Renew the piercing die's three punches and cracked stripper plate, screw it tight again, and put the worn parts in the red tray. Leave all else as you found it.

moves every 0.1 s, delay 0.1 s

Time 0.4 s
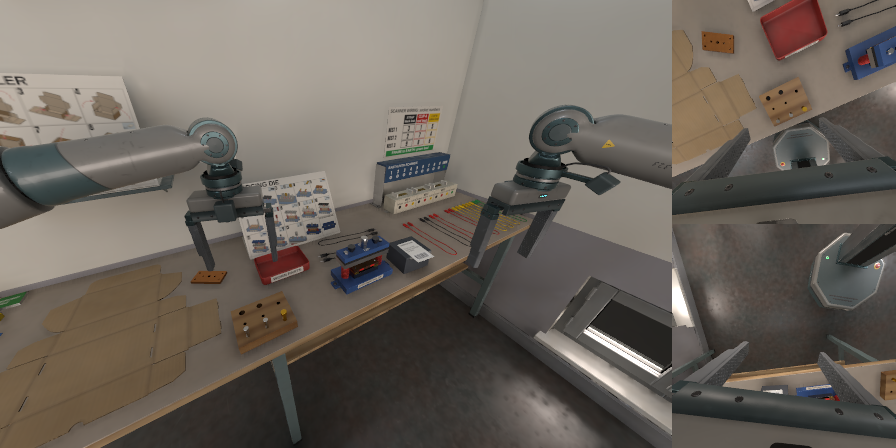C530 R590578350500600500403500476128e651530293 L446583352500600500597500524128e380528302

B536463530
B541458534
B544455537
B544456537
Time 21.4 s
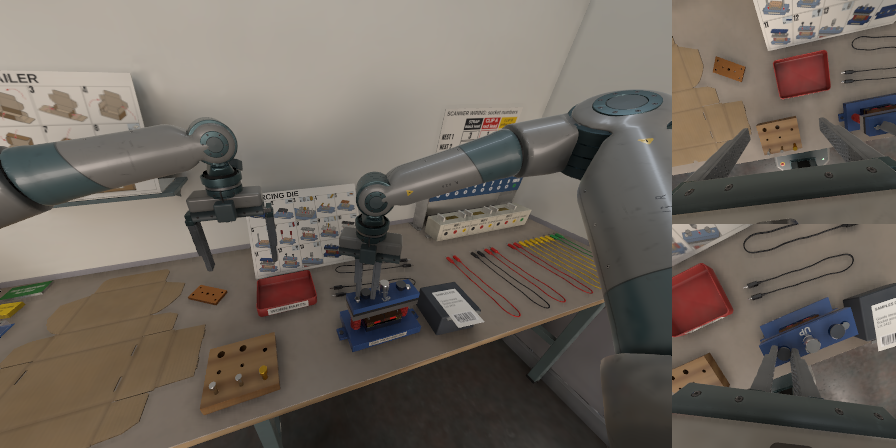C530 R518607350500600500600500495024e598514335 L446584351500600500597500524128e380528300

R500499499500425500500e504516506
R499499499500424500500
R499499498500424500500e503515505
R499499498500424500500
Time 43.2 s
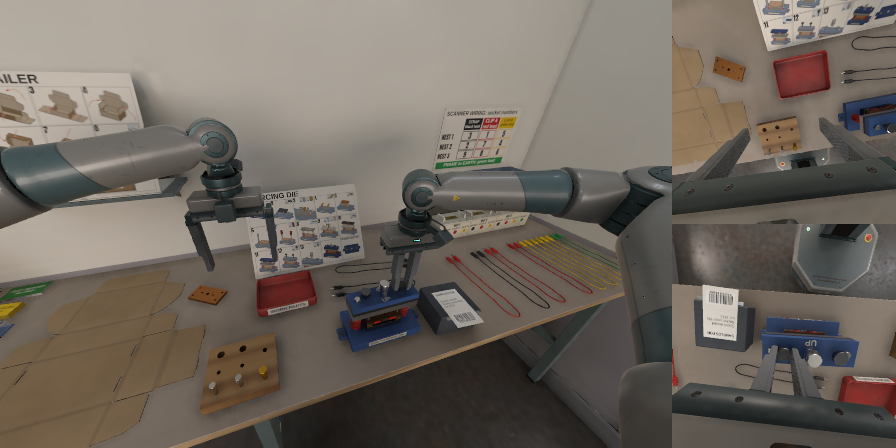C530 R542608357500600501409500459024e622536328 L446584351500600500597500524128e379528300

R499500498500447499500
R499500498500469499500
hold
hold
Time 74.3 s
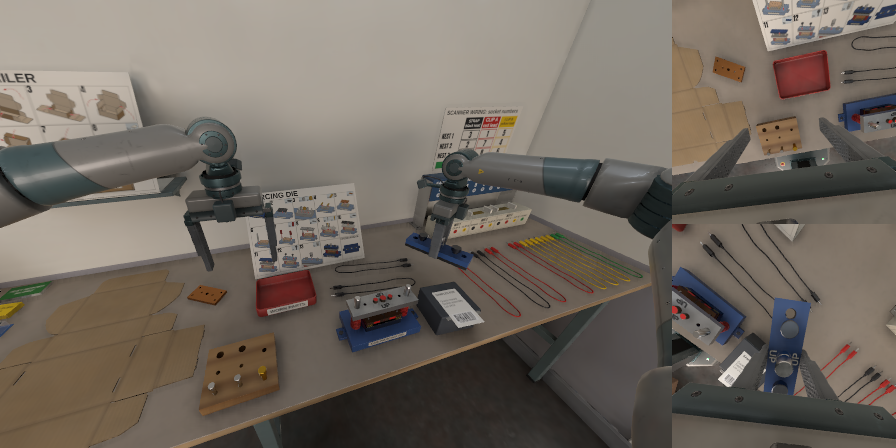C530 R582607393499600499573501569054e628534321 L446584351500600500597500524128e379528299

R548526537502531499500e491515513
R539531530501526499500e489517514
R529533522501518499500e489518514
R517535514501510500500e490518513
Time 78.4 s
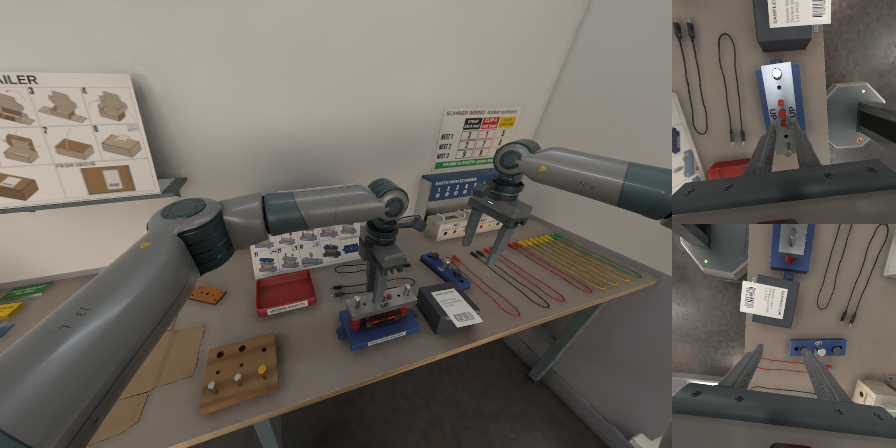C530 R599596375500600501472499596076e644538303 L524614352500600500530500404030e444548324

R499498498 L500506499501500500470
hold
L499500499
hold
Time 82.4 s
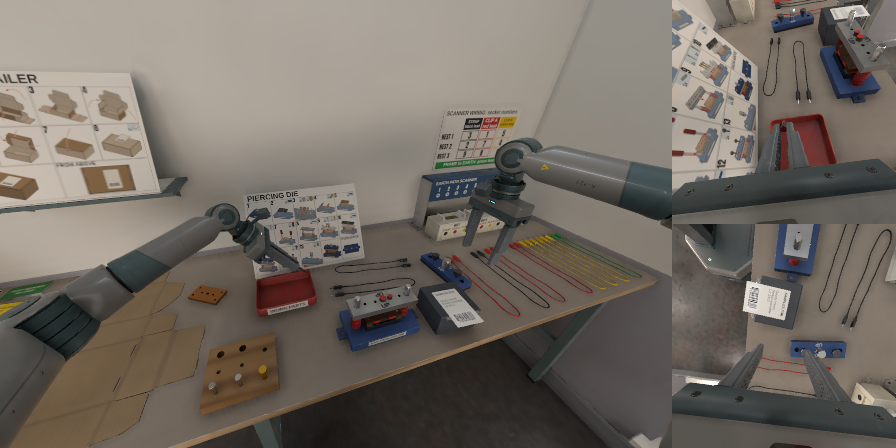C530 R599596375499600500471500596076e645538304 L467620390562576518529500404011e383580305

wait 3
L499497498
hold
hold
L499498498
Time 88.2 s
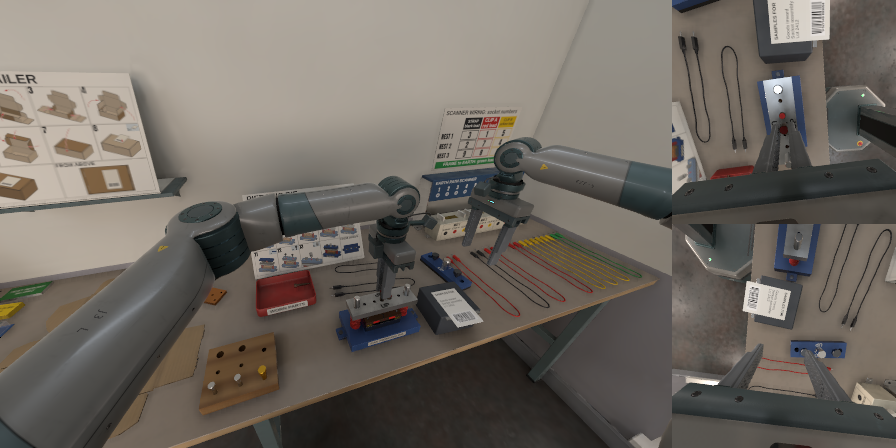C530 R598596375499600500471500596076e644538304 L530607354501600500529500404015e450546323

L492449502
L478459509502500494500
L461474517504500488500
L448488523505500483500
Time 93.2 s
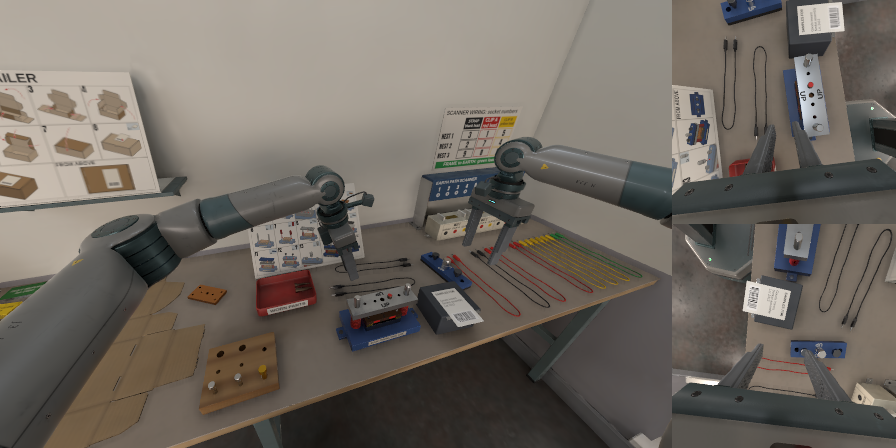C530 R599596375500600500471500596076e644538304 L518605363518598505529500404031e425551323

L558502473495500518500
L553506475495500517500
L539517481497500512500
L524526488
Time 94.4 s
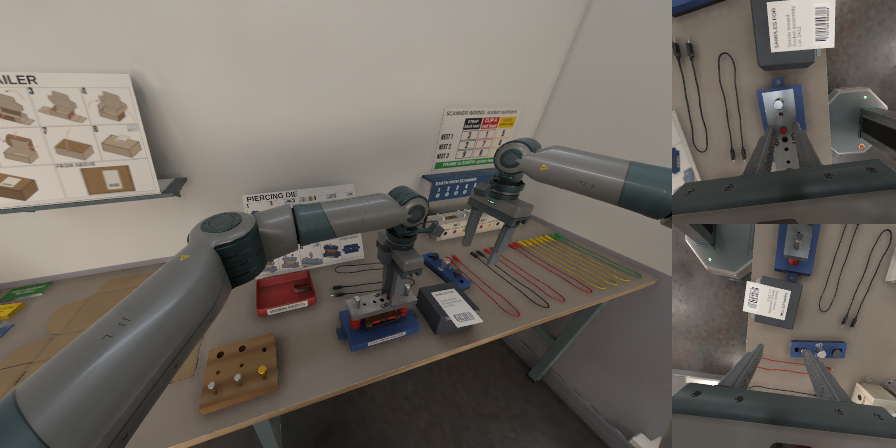C530 R598596375499600500471500596076e644538304 L535616355500600500529500404028e456552323

hold
hold
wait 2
L499488498
L499476498
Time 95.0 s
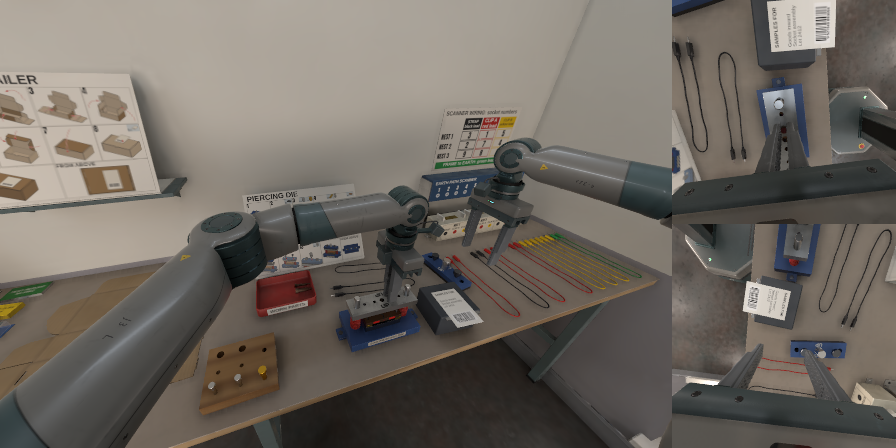C530 R598596375499600500471500596076e644538304 L535616355500600500529500404011e457552323

L499464498
L499457499e504474496
L496451500
L490449501501500499500
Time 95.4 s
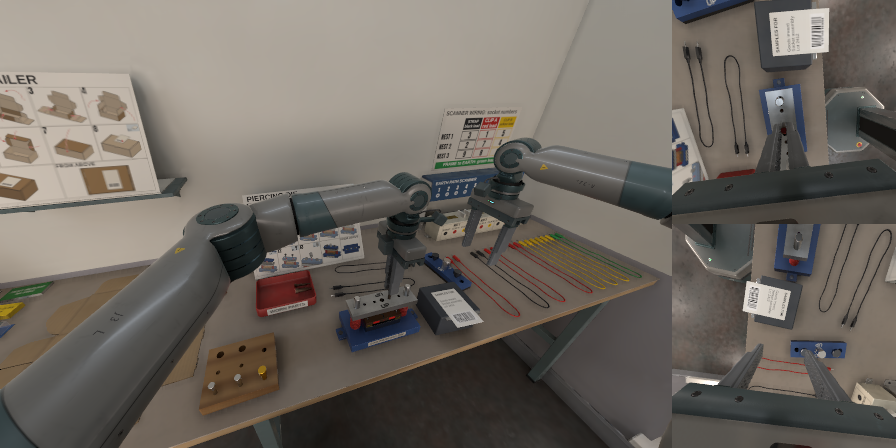C530 R598596375499600500471500596076e644538304 L535606355500600500529500404011e457544322

L474460507502500493500
L457475513504500487500
L444489518505500482500
L438495519505500481500e405521499
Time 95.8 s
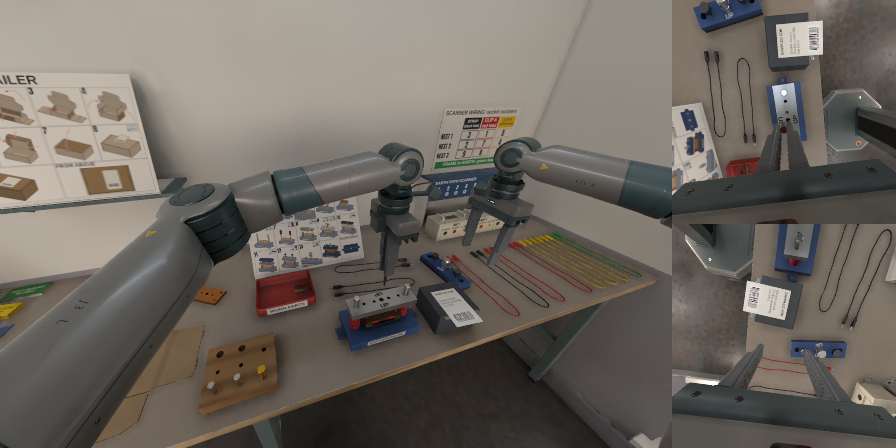C530 R598596375499600500471500596076e643538304 L527594358508600503529501404011e440542323

L437497519505500481500
L437498519505500481500
L437500519505500480500
L437503519506500480500
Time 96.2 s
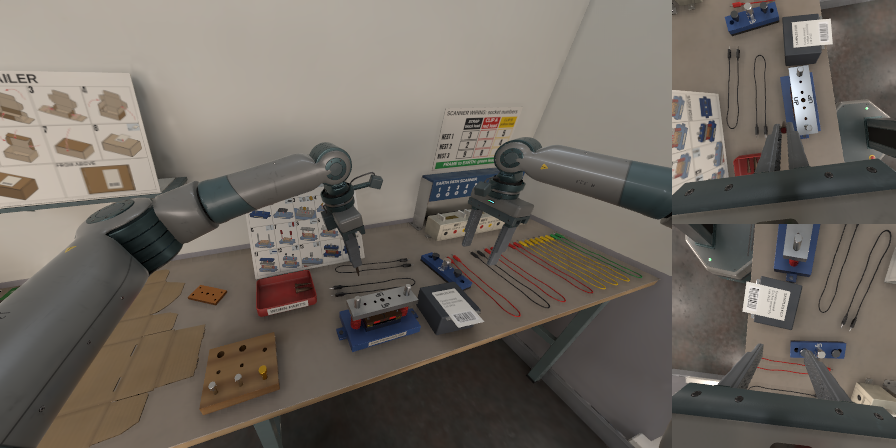C530 R599596375499600500471500596076e644538304 L507593365529595509529500404011e411550320

L438512519506500481500
L441522518505500483500
L446533516505500485500e447548470
L450541515504500487500e455549469
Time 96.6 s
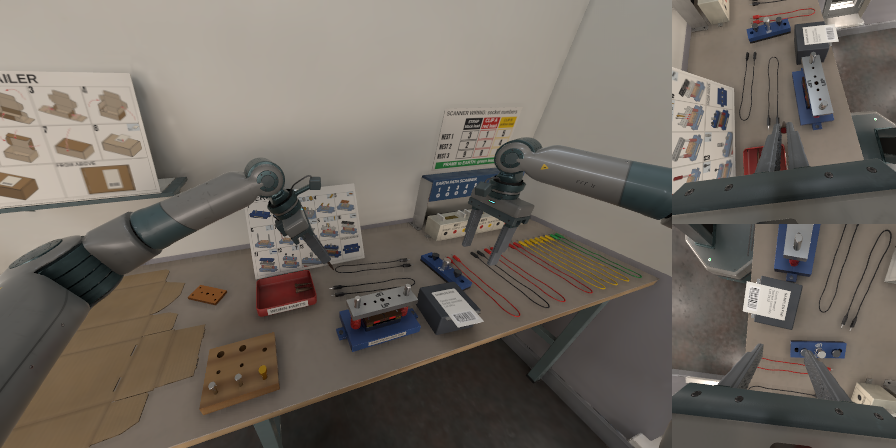C530 R599595375499600500471500596076e645538304 L488598371548587514529500404011e389565311

L455546513504500487500e461548468
L459548511504500488500
L470543508
L481535504502499495500
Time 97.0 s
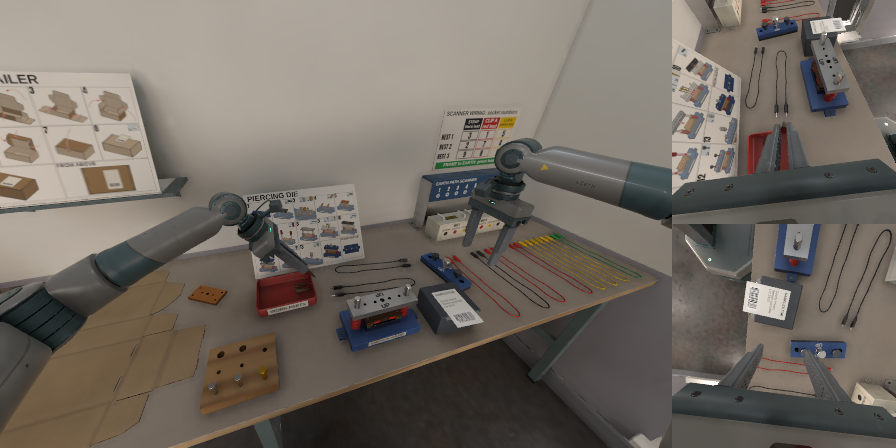C530 R599596375499600500471500596076e645538304 L474613375560578517529499404011e378580301

L491522501
hold
hold
L499501499
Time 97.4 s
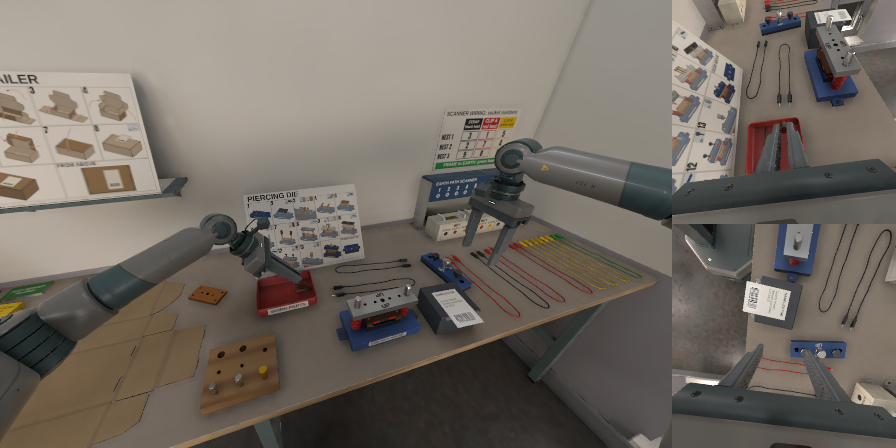C530 R599596375499600500471500596076e645538304 L471620376562576519529500404011e376584299

hold
hold
hold
L500508499
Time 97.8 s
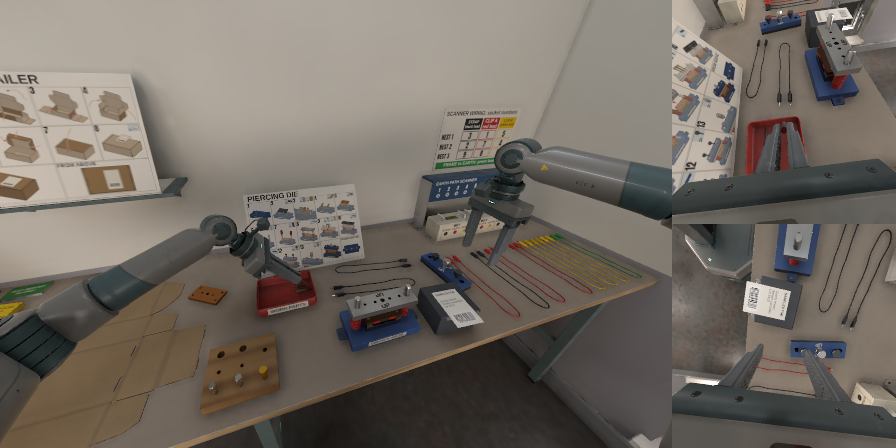C530 R599596375499600500471500596076e645538304 L471620377562576519529500404011e376584299

L500516499
L499524499
L499526499
L499522499
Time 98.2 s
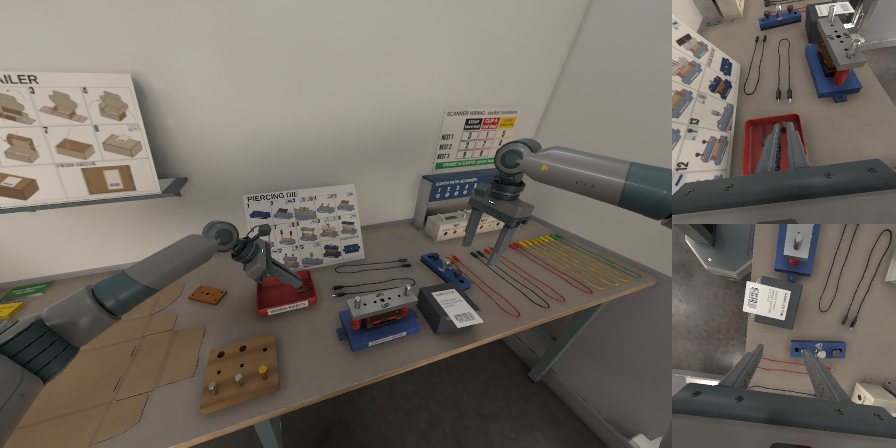C530 R599596375499600500471500596076e645538304 L471627377562576519529500404011e377588298

L499517499
L499509499
L499505499500500500513
hold
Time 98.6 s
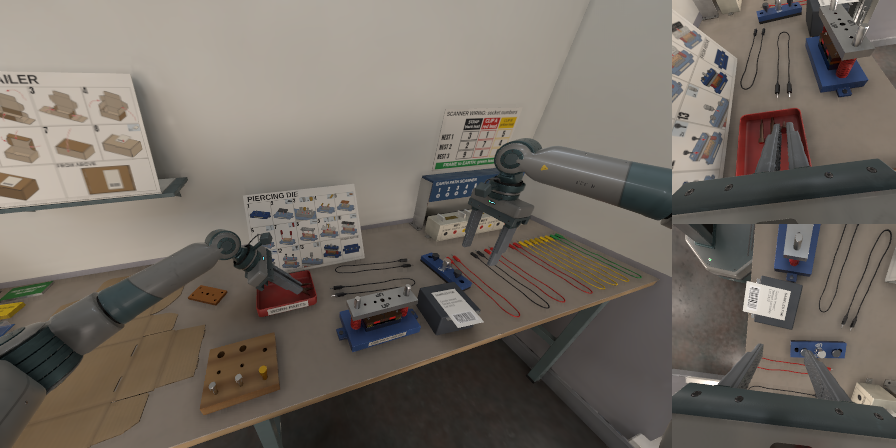C530 R599596375499600500471500596076e645538304 L471631377562576519529500404017e377590297

hold
L500499499
hold
hold
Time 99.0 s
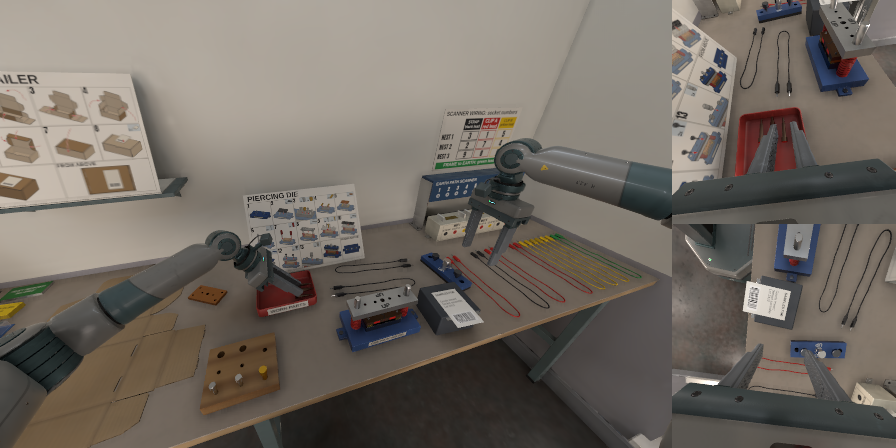C530 R599596375499600500471500596076e645538304 L471632377562576519529500404024e377591297

hold
R485501494 L498488492500500503500
R469503489 L496477484499500507500
R452505484 L492466469497500513500
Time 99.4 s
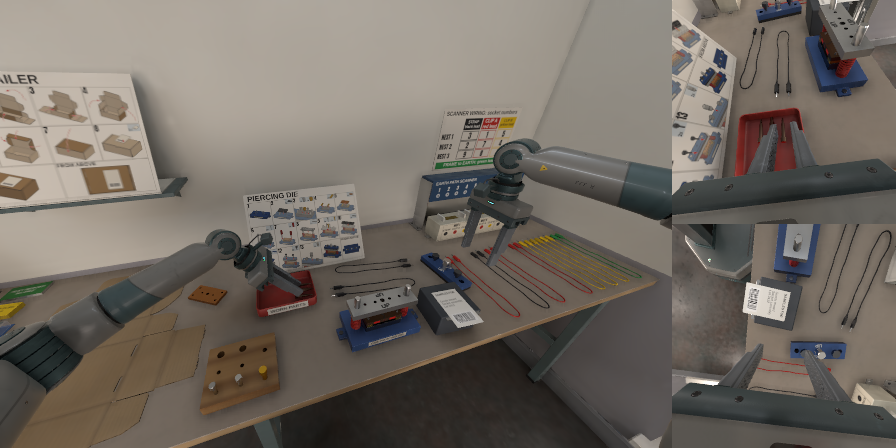C530 R593597374500600500471500596076e644538304 L470628374558579518529500404024e377588297

R441507480500500499496e484490519 L489461455494500519540e492452509
R435508478e480487523 L487459445493500523540e495445511
R432509477e476485526 L486458442492500525540e500441513
R431509476e473486528 L485457440492500525513
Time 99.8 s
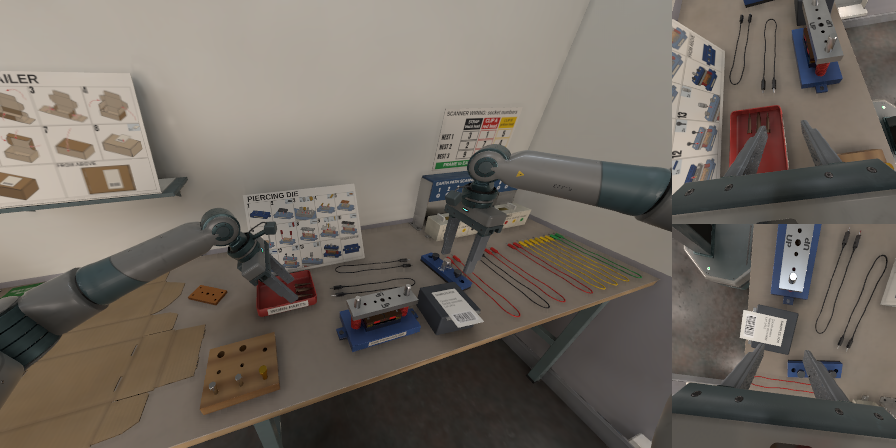C530 R576599368501600500471500596072e639534311 L468616360541590513530501405070e374573300

R430509476e469485530 L485457440491500526500
R430509477e465486532 L485456440491501526500
R430509477e461485533 L485458442491501525500
R430509477 L487463450493501521500
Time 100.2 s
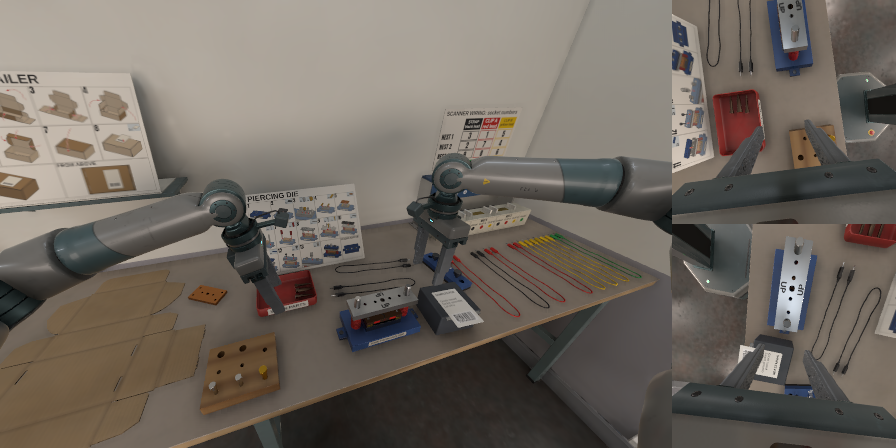C530 R551603360501600500471500596072e628529321 L463601340512599504529501404076e378554304

R432510477 L489471461494500517500e514457506
R440516480 L493482475e510469503
R451525483
R468533489
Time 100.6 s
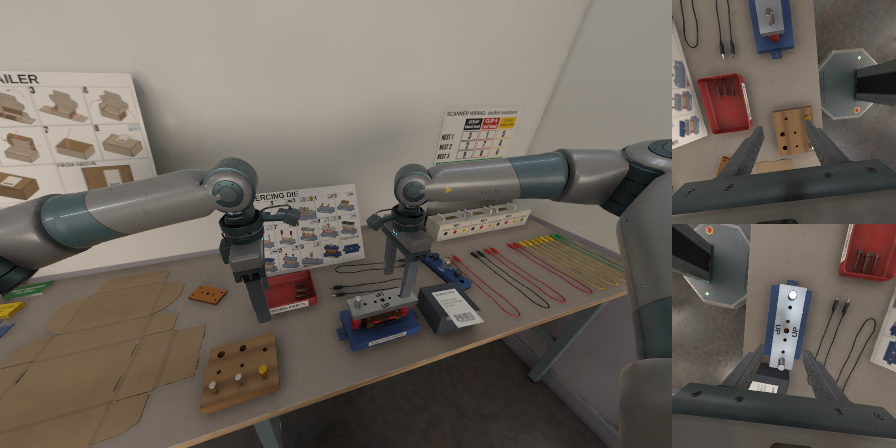C530 R535607355501600500471500596072e614526331 L461596332501600501530500404076e381543305

R483538493
R493533497
R498526498
R500515499
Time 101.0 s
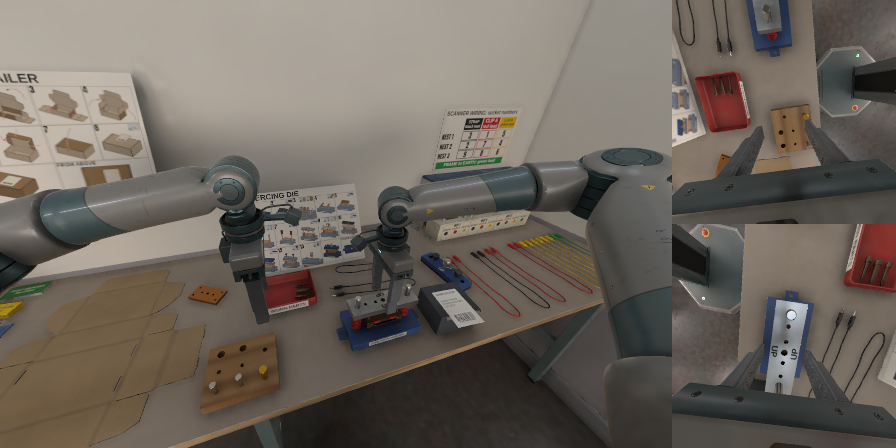C530 R530618353501600500471501596072e610531335 L461596332500600500529500404076e382542305

hold
R499502499
hold
hold
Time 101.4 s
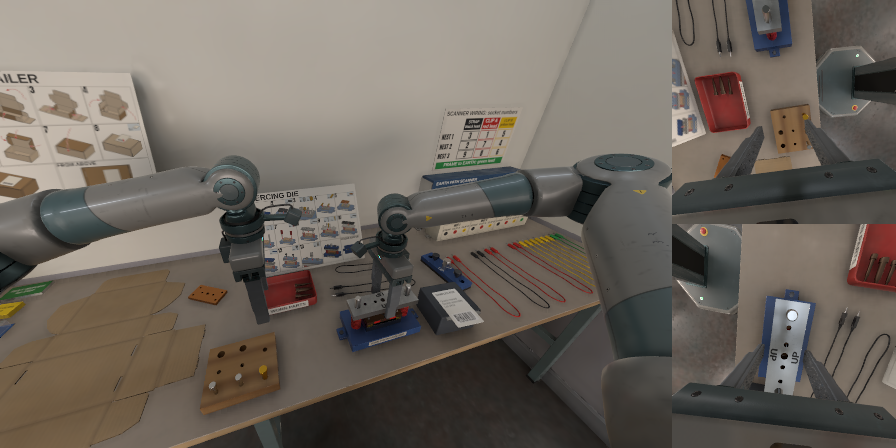C530 R530620354500600500471500596072e611532335 L461596332500600500529500404076e382542305

R500499499501500500460
R500499499501500500460
R500499499501500500460
R500499499500500500490
R500499499500500500490
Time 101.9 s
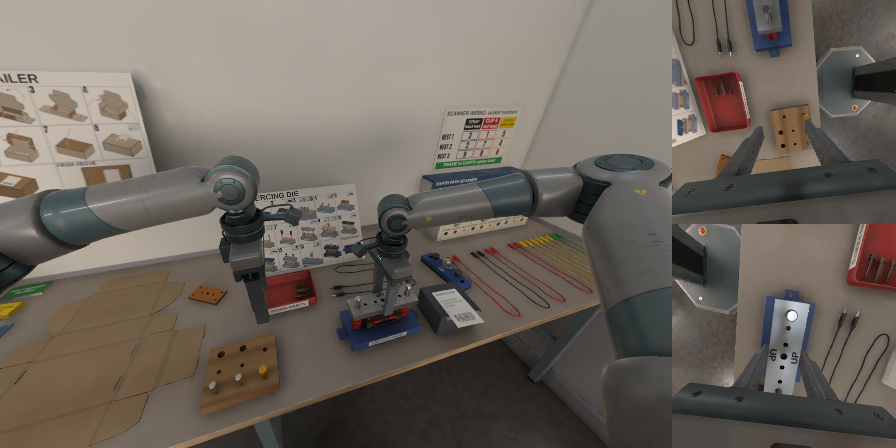C530 R530620354500600500471500596054e611532335 L461596332500600500529500404076e382542305

R500499499500500500490
hold
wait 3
R500487498e499491498
R500474498
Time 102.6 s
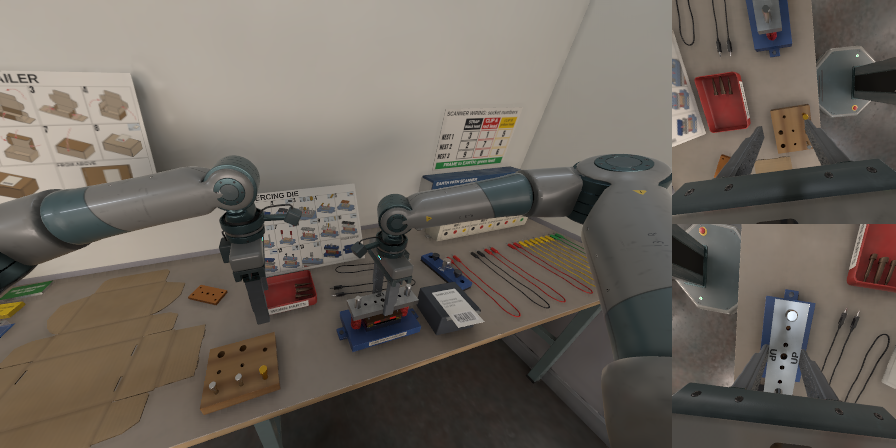C530 R531620353500600500471500596054e611532335 L461596332500600500529500404076e382542305

R499460499
R502452499 L502499498
R513451503 L514501502
R529457508 L529503508
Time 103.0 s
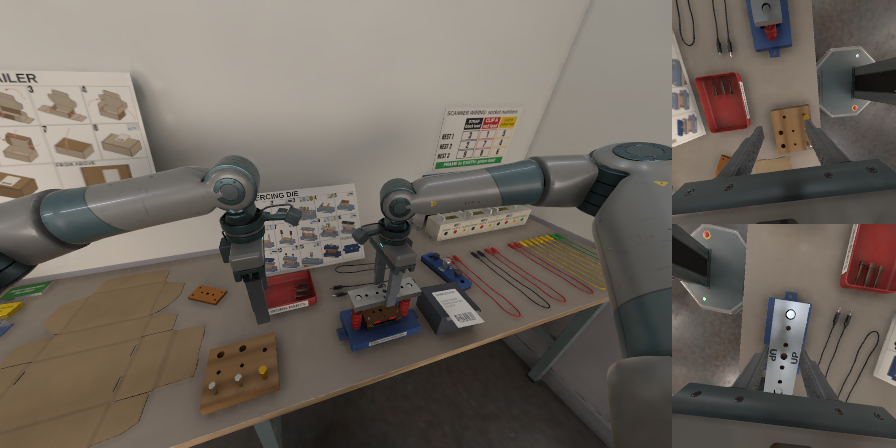C530 R532608353500600500471500596054e613526332 L462596332500600500529500404076e383542306

R548468515e534499475 L546506513
R560478518e541507471 L559508517500500500496
R567485520e542512469 L566509519
R569487520e540513468 L568509519
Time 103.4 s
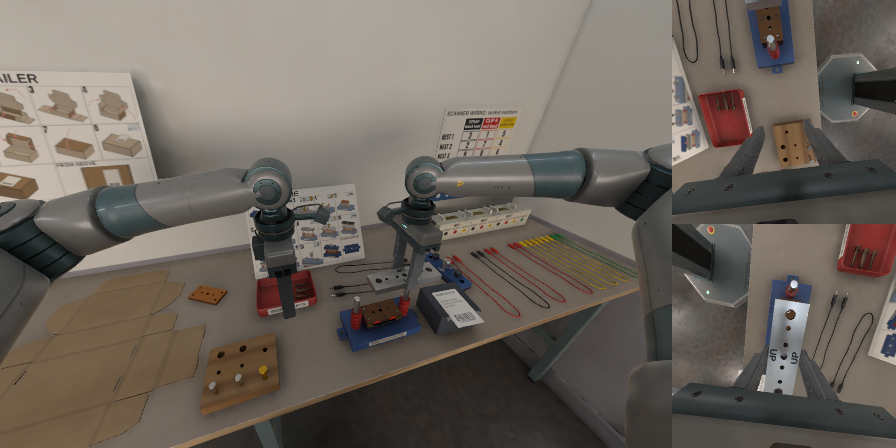C530 R548601359500600500471500596054e625528322 L478598337500600499529499404072e398543314

R570488520e537516469 L568509519501500500500
R569488521e533514470 L568509519
R569488521e529514472 L568509519
R570488521e525515475 L568509520
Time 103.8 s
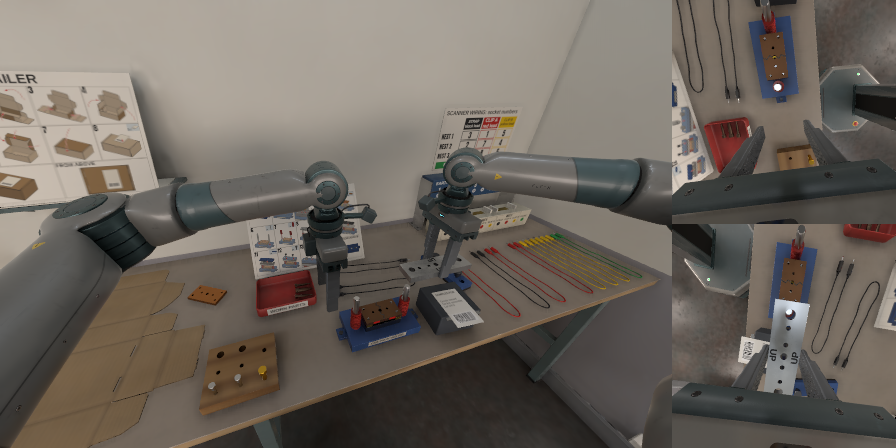C530 R570599366499600500471500596054e636532312 L500601344499600499529499404072e419543321

R570488521e521514478 L568510520
R567488520e517511481 L566512519
R556490516e512508486 L558519517
R543491512e508505490 L546527513
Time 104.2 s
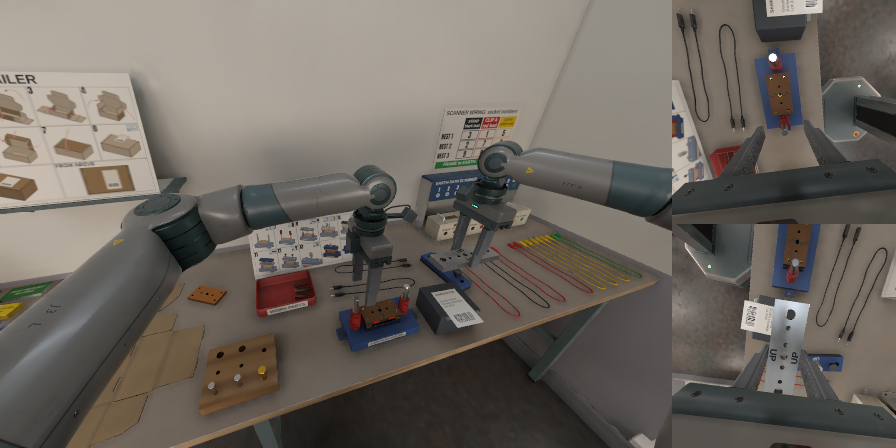C530 R592597373499600500471500596054e643537305 L521606351499600499529499404072e441545323

R525492507e503502496 L530536508
L516541505
L506544502
L501543500
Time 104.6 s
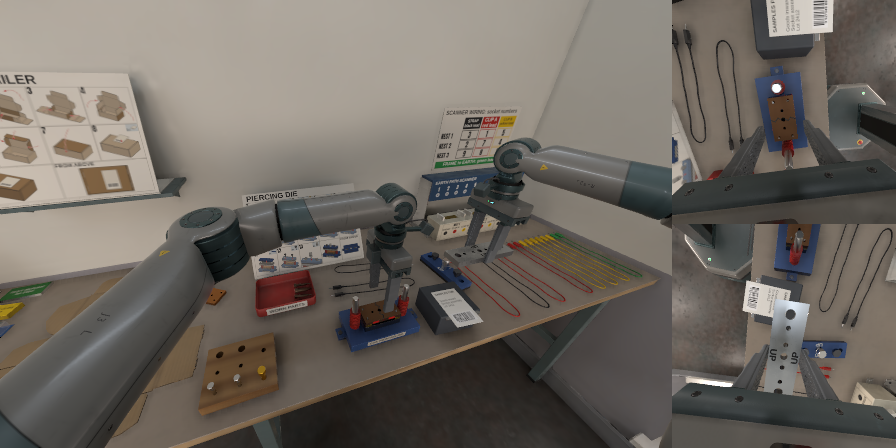C530 R598596375500600500471500596054e644537303 L529618353499600499529499404072e449553323

R499494499 L500535498
L500526498
L500515498
L499507499
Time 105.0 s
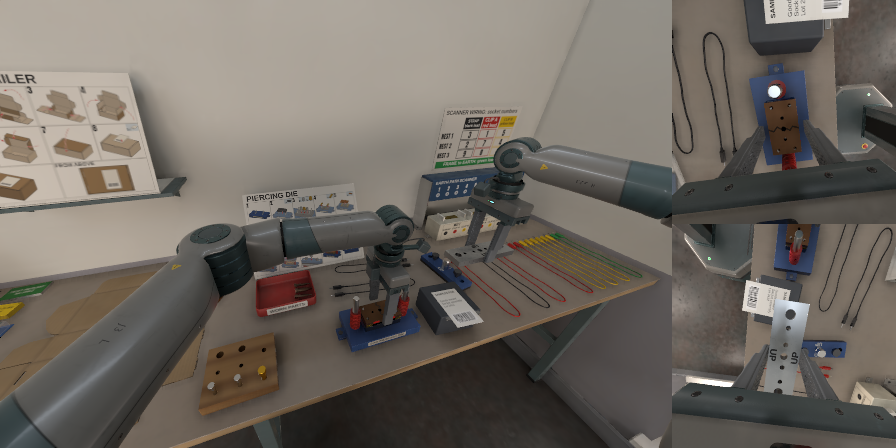C530 R598596375500600500471500596054e644537303 L529628353500600500529500404072e449559323

hold
hold
L499499498500500500460
L499499498500500500460
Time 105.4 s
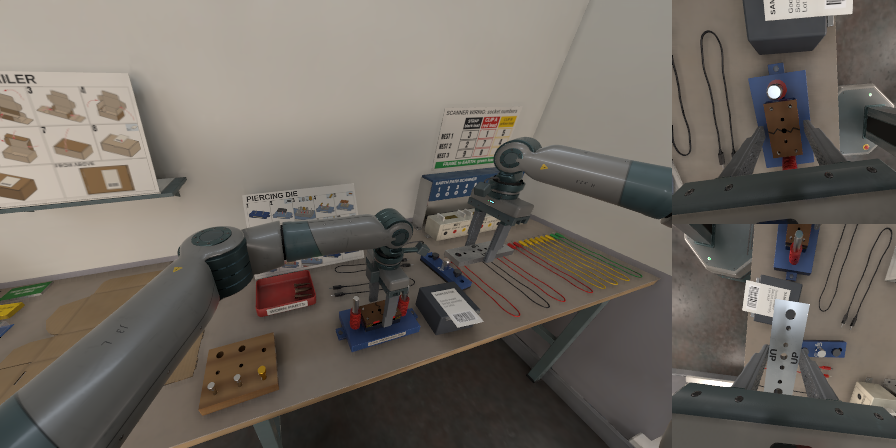C530 R598596375500600500471500596054e644537303 L529629353500600500529500404056e449560323

L499499498500500500460
L499499498500500500490
L499499498500500500490
L499499498500500500490
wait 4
L499487498
L499475498
L499462499e502477499
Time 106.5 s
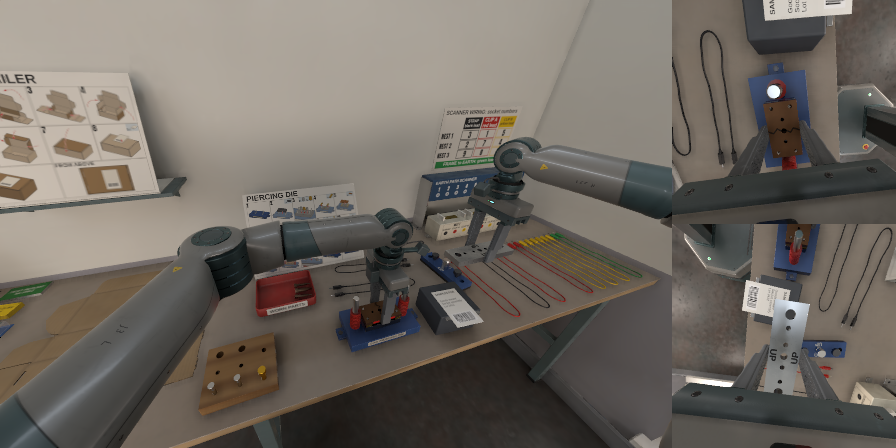C530 R598596375500600500471500596054e644537303 L529626353500600499529499404056e449558323

L499454498
L499451498
L496452499
L483460504
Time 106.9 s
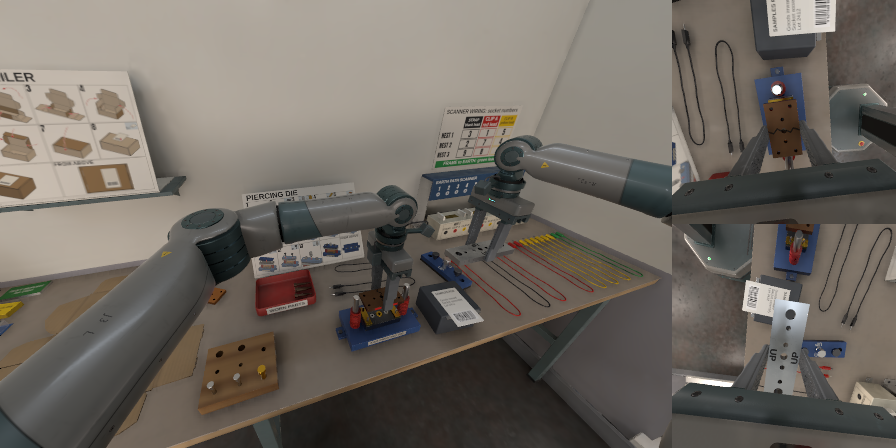C530 R598595375500600500471500596054e644537303 L529612353500600500529500404056e449549323

L466469509
L449480514e461490501
L437489517e450497500
L432494519e447499498
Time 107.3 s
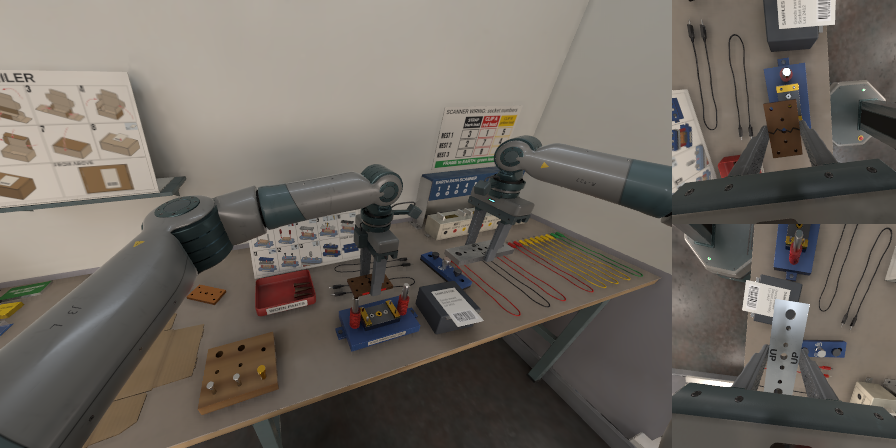C530 R598596375500600500471500596054e644537303 L513606358500600500529500404056e438546323

L430497519e447503496
L430498519e449504494
L430499519e451502492
L431503519
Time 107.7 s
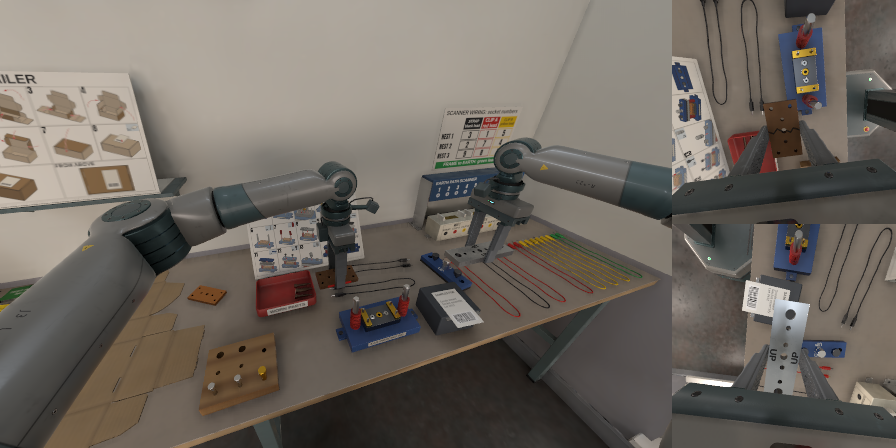C530 R599596375500600500471500596054e644538303 L494606364500600500529500404056e420547321

L431507519
L433515519
L434521518
L436526518
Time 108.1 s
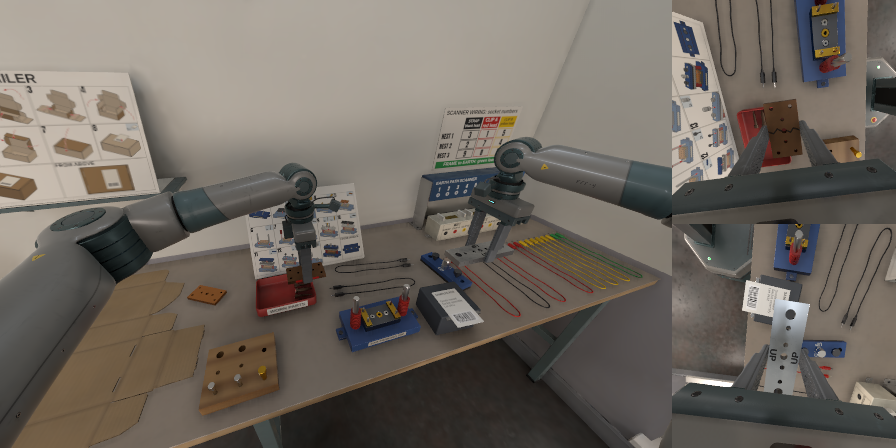C530 R599596375500600500471500596054e644537303 L470612371500600499529499404056e406550318

L438529517
L446531514e473519489
L457533510e481518492
L472532506e488517494
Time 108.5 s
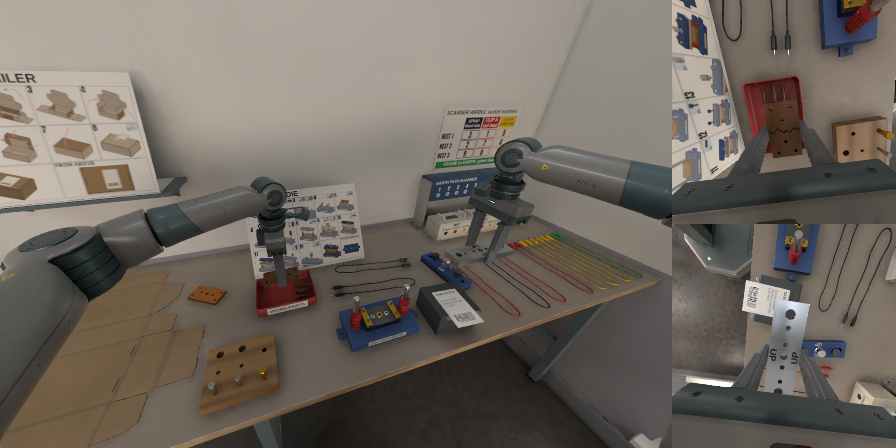C530 R599596375500600500471500596054e645538303 L455621376500600499529499404056e396556314

L484528503
L492518501
hold
L498501498501500500500
